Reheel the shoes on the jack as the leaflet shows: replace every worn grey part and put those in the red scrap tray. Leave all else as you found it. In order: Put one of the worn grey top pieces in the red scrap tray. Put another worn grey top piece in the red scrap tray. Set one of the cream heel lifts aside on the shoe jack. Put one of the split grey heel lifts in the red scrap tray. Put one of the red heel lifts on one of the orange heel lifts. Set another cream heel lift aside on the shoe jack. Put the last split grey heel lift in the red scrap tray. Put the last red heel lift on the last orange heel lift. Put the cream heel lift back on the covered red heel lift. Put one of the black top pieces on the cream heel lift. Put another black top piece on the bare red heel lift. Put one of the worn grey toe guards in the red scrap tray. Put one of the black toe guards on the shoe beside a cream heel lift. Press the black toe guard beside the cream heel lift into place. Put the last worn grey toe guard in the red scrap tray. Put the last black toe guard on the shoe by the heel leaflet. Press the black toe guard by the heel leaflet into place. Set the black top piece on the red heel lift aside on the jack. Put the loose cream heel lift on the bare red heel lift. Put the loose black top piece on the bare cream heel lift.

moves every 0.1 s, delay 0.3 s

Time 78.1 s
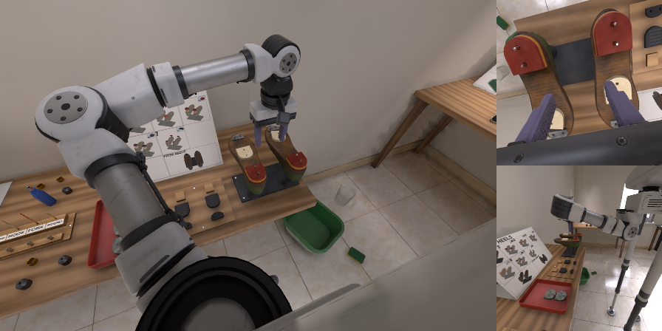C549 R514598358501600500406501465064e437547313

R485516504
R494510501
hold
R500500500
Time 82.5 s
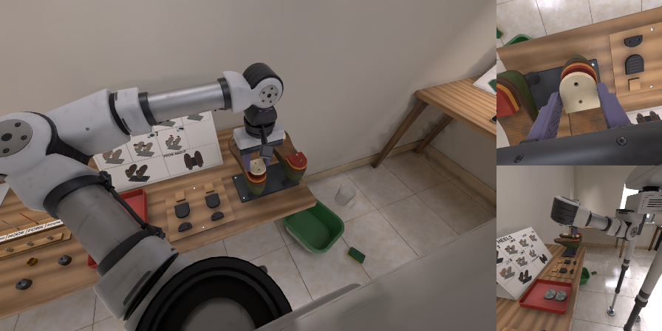C550 R507604339500600500406500465046e425550301

R500506500
R500506500
R500505499
hold
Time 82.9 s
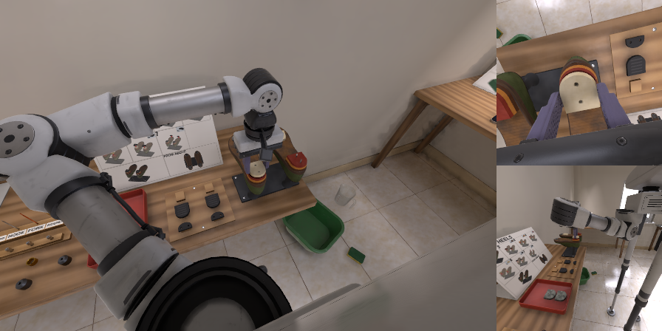C550 R507606339500600500406500465046e424551301

hold
R500500500
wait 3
R500500500500500500518
hold
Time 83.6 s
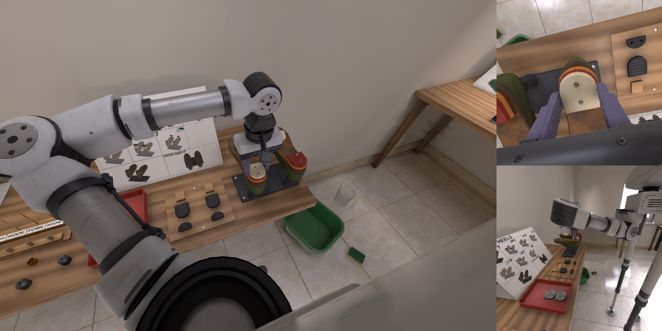C550 R507608339500600500406500465046e424552301

hold
hold
hold
hold
hold
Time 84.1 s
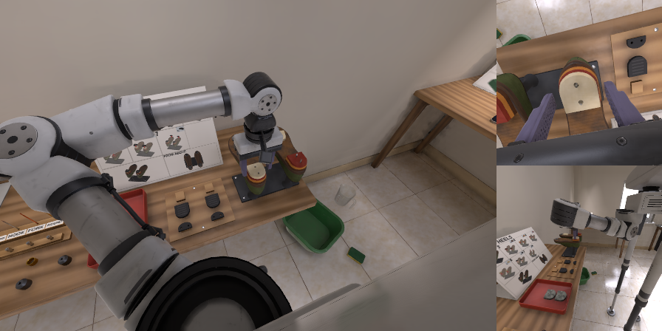C550 R507608339500600500406500465064e424552301

hold
R500488500
R498477499
R487474498
R473478498
R460488498
R453500497
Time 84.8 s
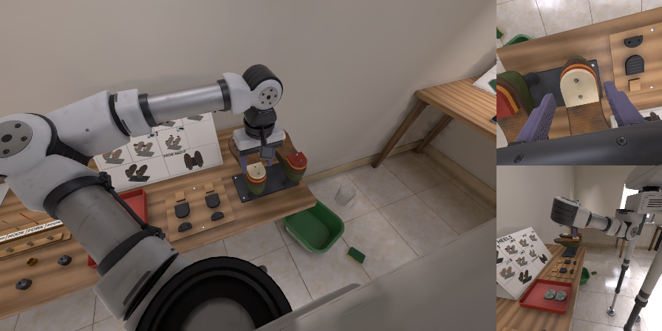C550 R506603339500600500406500465064e424550300

R453514496
R458526496
R465536498
R473543498
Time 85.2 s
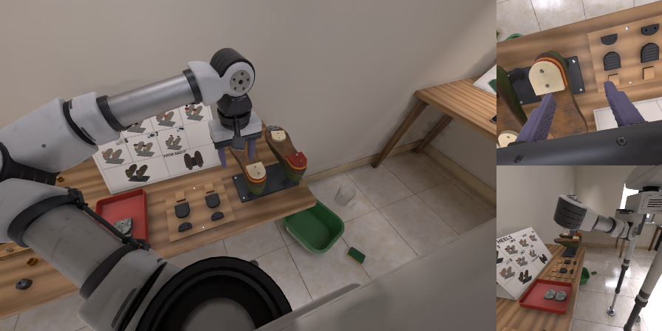C550 R491597338500600500406501465064e416551288

R481548498
R486549499
R491547499
R495542499
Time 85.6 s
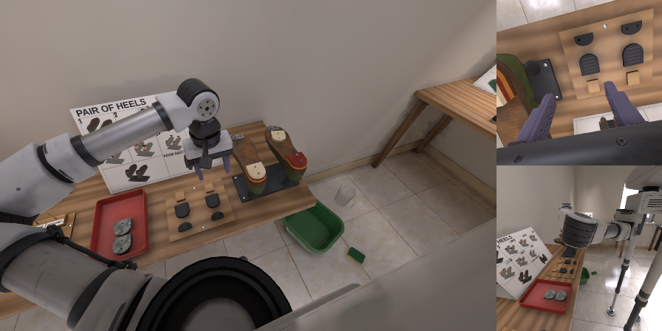C550 R475612337501600500406501465064e408563276

R498533500500500500500
R499523500
R500511500
R500503500
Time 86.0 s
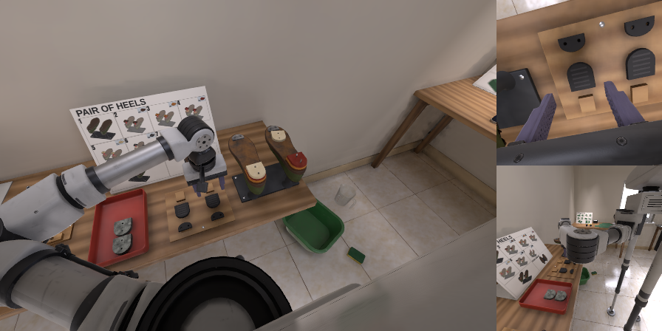C550 R471632336500600500406500465064e406573272

hold
hold
R500510501
R499519501
R499519501
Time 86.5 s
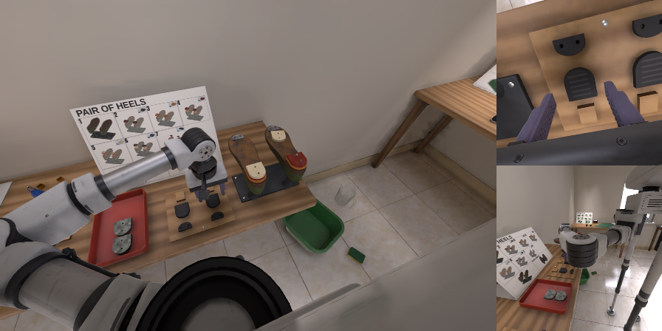C550 R471639336500600500406500465064e406576272

R500514501
R500508500
hold
hold
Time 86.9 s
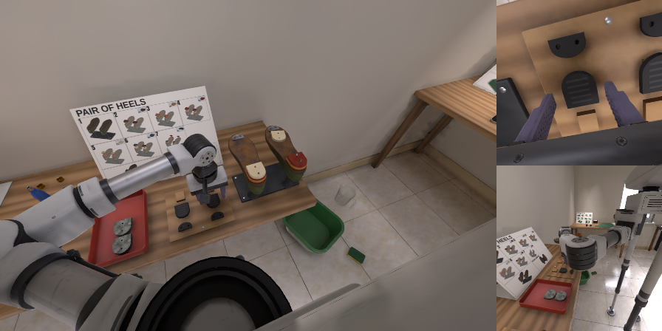C550 R470645337500600500406500465064e407579272

hold
R500500500500500500469
hold
hold
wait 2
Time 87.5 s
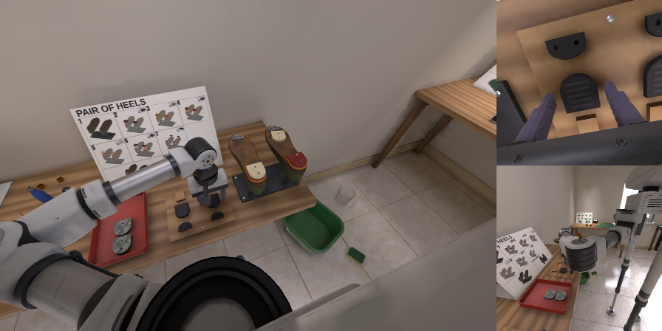C550 R470647337500600500406500465064e407579273

hold
hold
hold
R500491500
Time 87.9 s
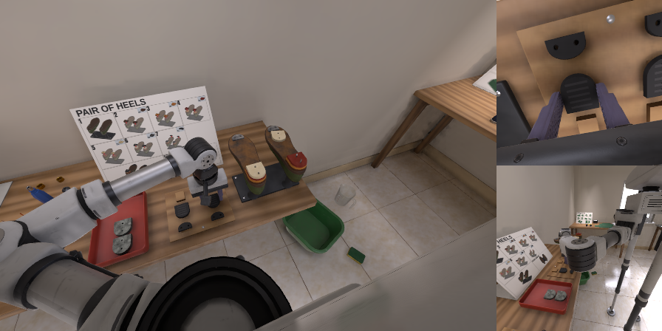C550 R470647337500600500406500465044e407579273

R500481500
R501470500
R501462500
R503455501
R505451501
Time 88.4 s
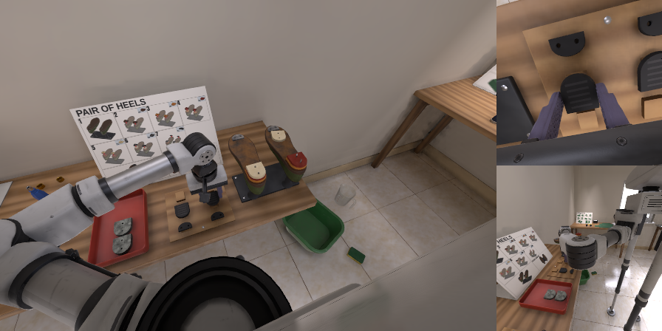C550 R470641337500600500406500465044e406577272

R508450501
R511450501
R517452501
R523455502
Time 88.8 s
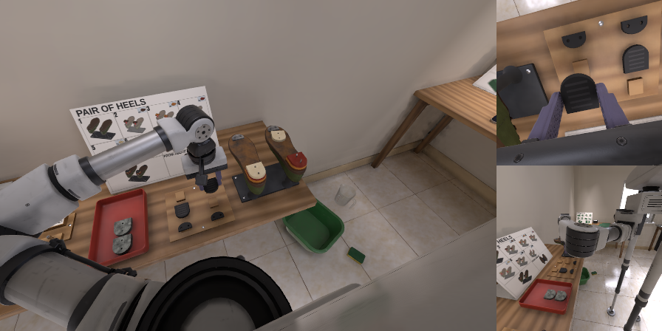C550 R472621337500600500406500465044e407567273

R532462503
R540471503
R546485504
R548498504
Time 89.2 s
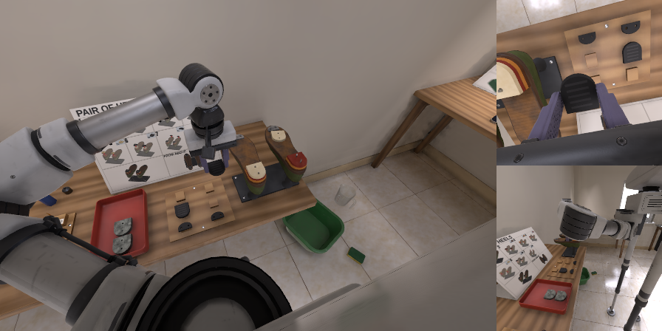C549 R480601338500600500406500465044e411556278

R542510503
R533517502
R518519501
R506516501
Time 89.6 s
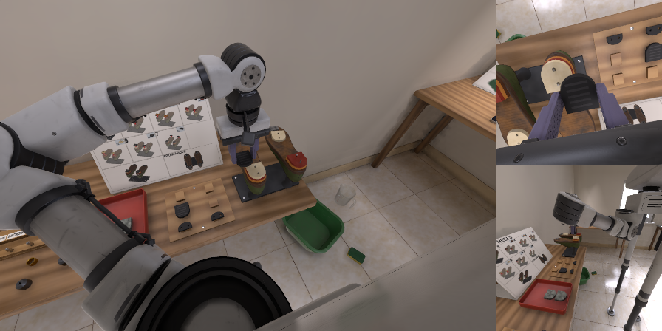C550 R500596339500600500406500465044e420548293

R500509500
hold
R500501500
hold
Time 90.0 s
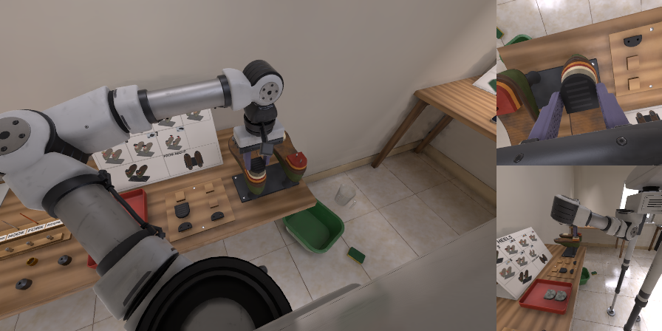C550 R507603339500600500406500465044e425549301

R500500500
hold
R500501499
R500503498
R500505499
R500505500
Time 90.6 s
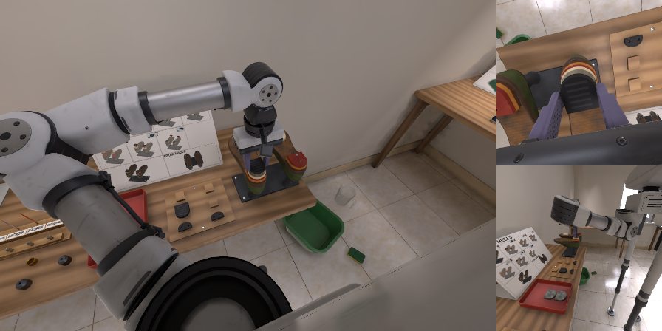C550 R507603339500600500406500465044e425549301

R500503500
hold
hold
R500501499
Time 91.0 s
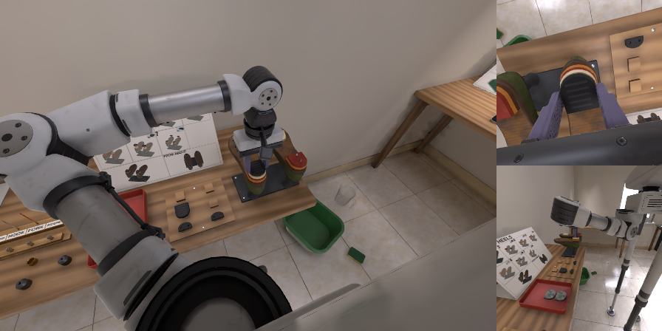C550 R507605339500600500406500465044e424550301

R500503499
R500505499
R500506499
R500508499
R500511499
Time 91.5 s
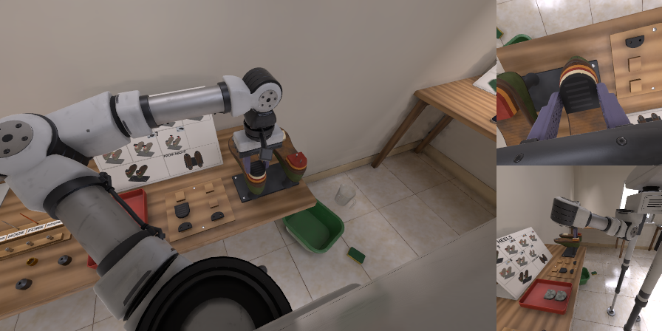C550 R507606339500600500406501465045e424550301

R500513499
R500501501500500500500
R500500500
hold
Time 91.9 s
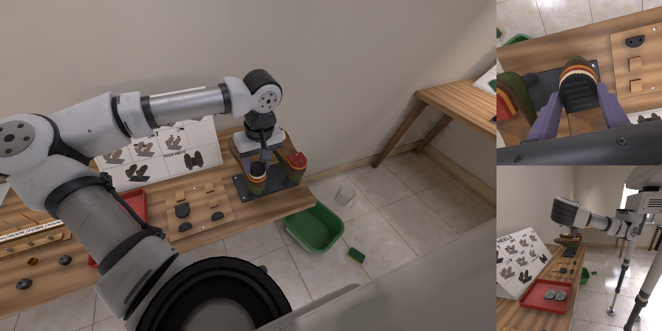C549 R507606339500600501406500465046e424551301

hold
hold
hold
R500499499
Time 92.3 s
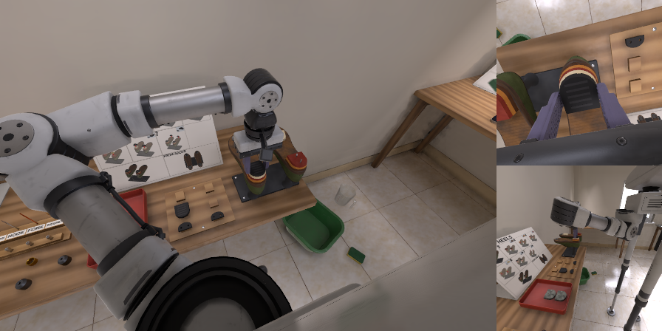C550 R507606339500600500406500465046e425550301

hold
R500498499
hold
hold
R501500499
R501502499
R500503499
R500503499499500499500
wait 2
R500500500500500500500
hold
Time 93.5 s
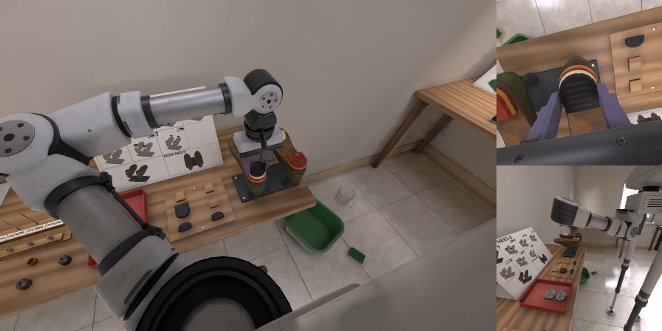C549 R507606339500600500406500465046e424550301

hold
hold
R500500500500500500518
hold
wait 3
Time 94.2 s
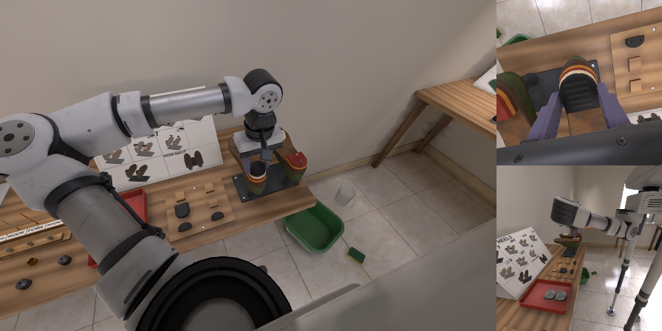C550 R507606339500600500406500465046e424550301

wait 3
R500491500
R499481499
R489475497
R477476495
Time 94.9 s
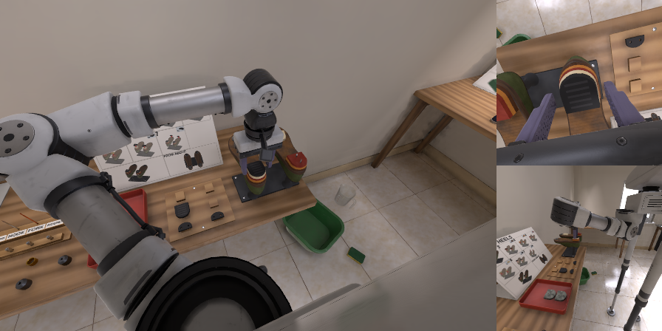C550 R507606339500600500406500465064e424550301

R463489493
R453505491499500500500
R450517490
R451523490
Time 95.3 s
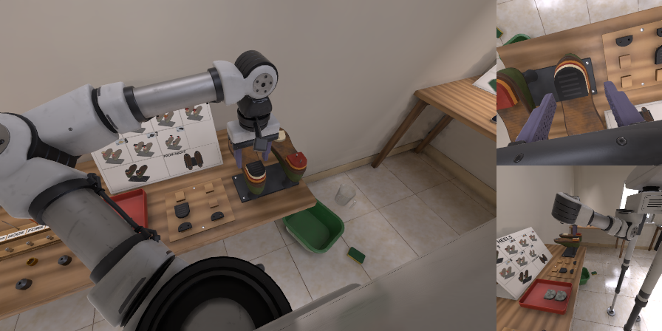C550 R502597338500600501406500465064e422548296

R454526490
R456529491
R457532491
R458534491
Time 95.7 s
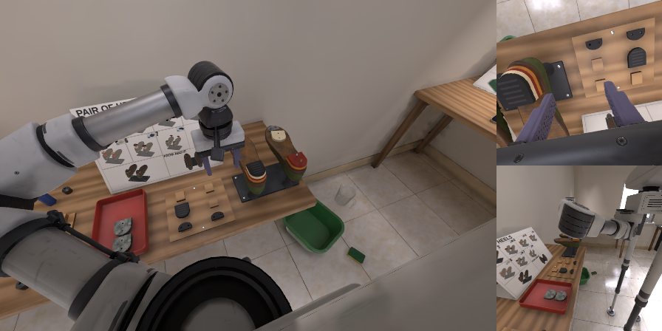C550 R484601334500600500406500465064e411556278

R461536492500500500500
R464538493
R469539494
R475538495
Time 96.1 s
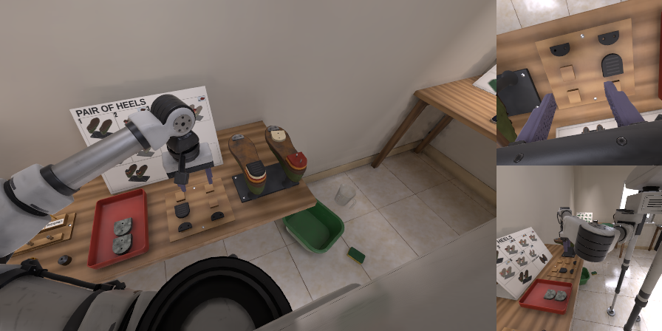C550 R462616330500600500406500465064e405567261

R484531497
R493522498
R497512499
hold
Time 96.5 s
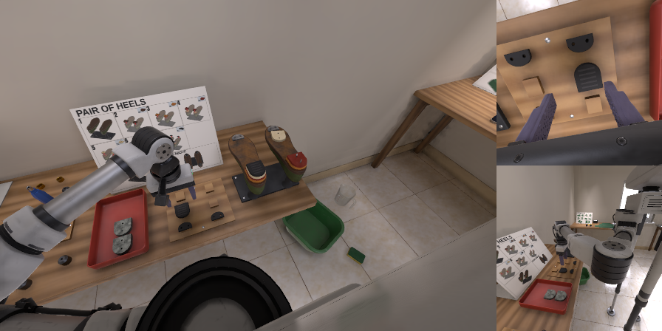C550 R448633328501600500406500465064e403577249

hold
hold
R500509502
R499518503
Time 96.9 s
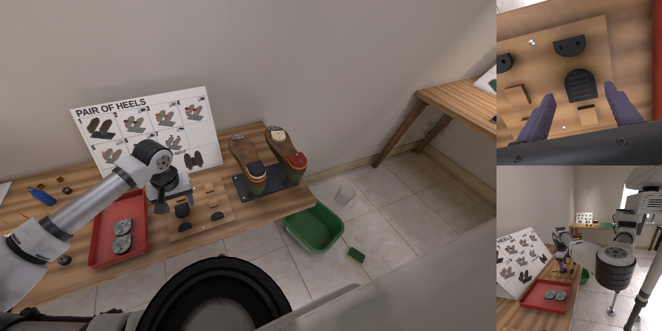C550 R446639327500600500406500465064e403580247

R498519502
R499514501
R500507500
hold
